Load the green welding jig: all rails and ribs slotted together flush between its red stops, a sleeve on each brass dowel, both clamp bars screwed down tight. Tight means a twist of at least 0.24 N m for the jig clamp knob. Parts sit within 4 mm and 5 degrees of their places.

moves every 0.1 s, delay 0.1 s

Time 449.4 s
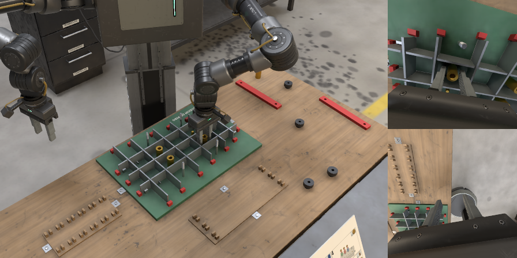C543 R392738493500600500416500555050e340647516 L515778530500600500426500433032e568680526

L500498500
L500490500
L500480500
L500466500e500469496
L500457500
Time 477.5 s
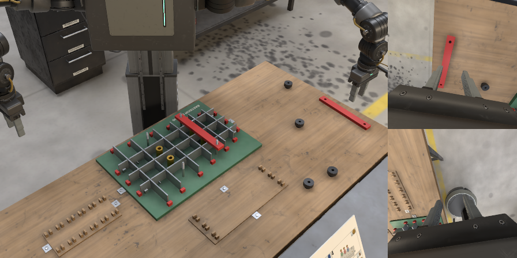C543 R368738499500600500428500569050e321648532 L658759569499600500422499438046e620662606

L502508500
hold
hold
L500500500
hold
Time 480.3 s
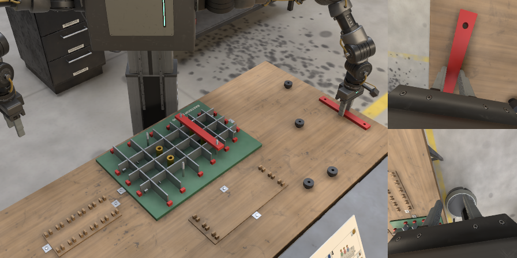C543 R368738499500600500428500569050e321648532 L653786578500600500421500438028e620668604

L500451501
L496436499
L484437491
L469449479500499500500e493486520
L454472468
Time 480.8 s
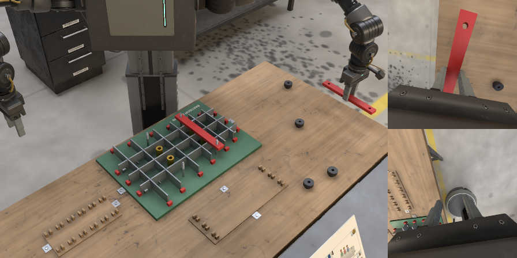C543 R368738499500600500428500569050e321648532 L650761576500600500421500438028e616658617

L445489461
L440498459500500501500
L438498459500499501500
L438498460e508512470
L439498460e508515462
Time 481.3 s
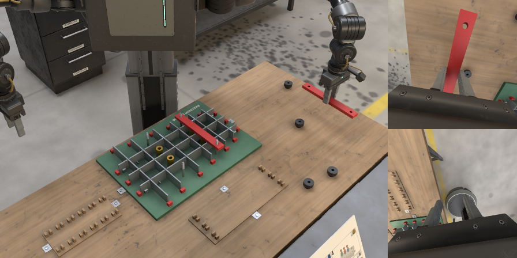C543 R368738499500600500428500569050e321648532 L622756557500600500423500437028e619660609

L439498460
L439498460500499500500
L439498459
L439498460500499501500
L437498462
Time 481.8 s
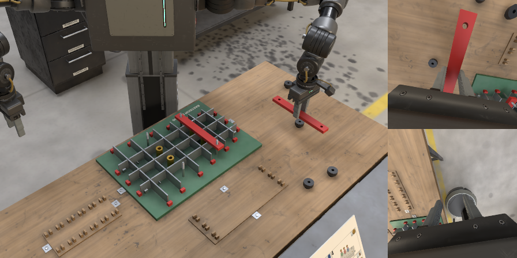C543 R368738499500600500428500569050e321648532 L592756537500600500423500436028e621669582

L436498465e486513424
L434498468500499500500e479504419
L433498471e470493416
L432498475e460484415
Re500501500 L431497478e450474418
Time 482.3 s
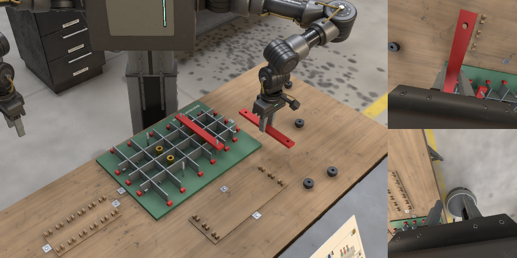C543 R368738499500600500428500569050e321648532 L560757520500600500424500434028e609670541

L431497483500499500500e441476423
L429497487e434483430
L427498491e428487438
L428498493500500501500e424487448
L428497494500499501500
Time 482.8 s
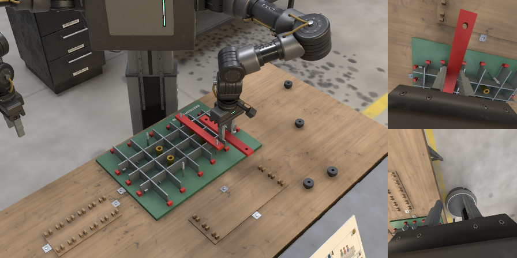C543 R368738499500600500428500569050e321648532 L525757513500600500425500434028e575661507

L428497495
L429498495
L434499496
L445504496499499500500e443504488
L458509497e456507493
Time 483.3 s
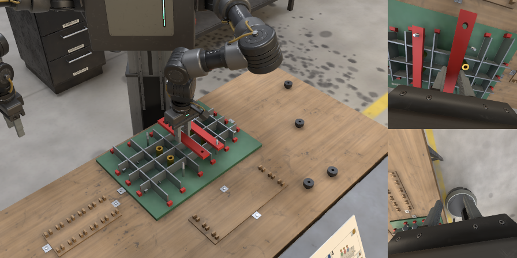C543 R367738499500600500428500569050e321648532 L490757510500600500426500433028e540662494

L476513499e475509496
L490512500500500501500
hold
hold
L501498500
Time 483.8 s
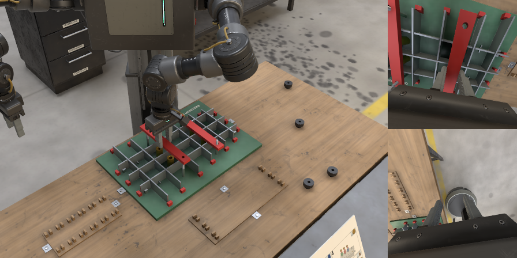C543 R368738499500600500428500569050e321648531 L481762509500600500427500432028e533666493

hold
hold
L500498500
hold
hold
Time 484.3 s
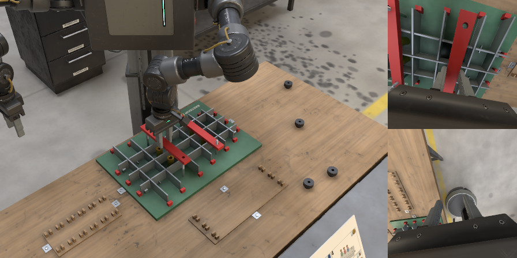C543 R368738499500600500428500569050e321648532 L481762509500600500427500432028e533666493

hold
L499503500
L498508500
L499510501
L500509501
L500511501
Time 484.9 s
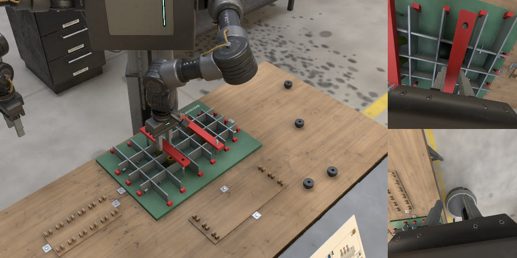C543 R367738499500600500428500569050e321648532 L481766509500600500426500432028e533670494

L500513500
L500513500
L500510500
L500505500
hold
